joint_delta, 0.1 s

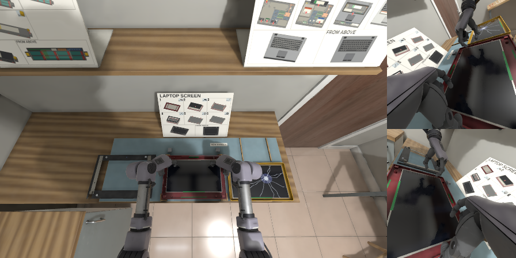R joints -6 -4 99 31 -73 -53, 386 -141 61, -7 10 -99, 65 76 3, 38, tips 16 10 115, 24 82 117, 5 43 74, -11 40 66, -27 38 59. L joints -6 -5 99 29 -73 -53, 386 137 62, -7 -10 -99, -65 76 -3, 38, tips 15 -10 116, 24 -83 117, 5 -43 74, -11 -40 66, -27 -38 59. Torso joints 675. Base. Head 0 64. Camera 222 0 917, 43 0 -90, 0 -100 0

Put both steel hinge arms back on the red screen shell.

R500501504500497502496t500504496i500497496m500501499r500500500l500500500 L500500504500496502496t500496495i500504495m500499499r500500499l500500500 B500500500
